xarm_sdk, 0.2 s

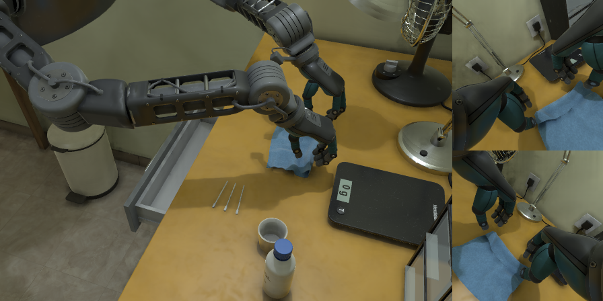R 734 -73 953, -4 6 -100, 87 49 0, 22, tips 15 28 124, 21 65 126, 4 65 125, -13 66 122. L 715 53 955, 1 -7 -100, -99 -11 0, 22, tips 15 -28 124, 21 -65 126, 4 -66 125, -13 -66 121. Base. Camera 865 -679 1561, -34 62 -71, 88 48 0
right.set_servo_cartesian([734.1, -72.6, 953.1, -180.0, -4.1, 119.1])
right.set_gripper_position(194)
right.move_thumb(15.1, 28.4, 124.2)
right.move_index(21.2, 65.3, 125.7)
right.move_middle(4.1, 65.1, 125.1)
right.move_ring(-12.7, 65.9, 121.7)
left.set_servo_cartesian([715.4, 53.2, 954.5, -179.9, -3.9, -83.8])
left.set_gripper_position(197)
left.move_thumb(15.3, -28.3, 124.3)
left.move_index(21.1, -65.4, 125.6)
left.move_middle(4.3, -65.6, 125.3)
left.move_ring(-12.7, -65.8, 121.4)
base.move(0.0, 0.0, 0.0)

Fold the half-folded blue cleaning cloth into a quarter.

right.set_servo_cartesian([737.1, -72.7, 945.1, -180.5, -4.2, 116.1])
right.set_gripper_position(196)
right.move_thumb(15.2, 28.7, 124.2)
right.move_index(21.2, 65.5, 125.7)
right.move_middle(4.1, 65.2, 125.0)
right.move_ring(-12.7, 66.0, 121.7)
left.set_servo_cartesian([718.9, 50.8, 946.5, -179.2, -4.0, -84.9])
left.set_gripper_position(198)
left.move_thumb(15.4, -28.1, 124.3)
left.move_index(21.0, -65.6, 125.7)
left.move_middle(4.3, -64.9, 124.9)
left.move_ring(-12.4, -66.0, 121.4)
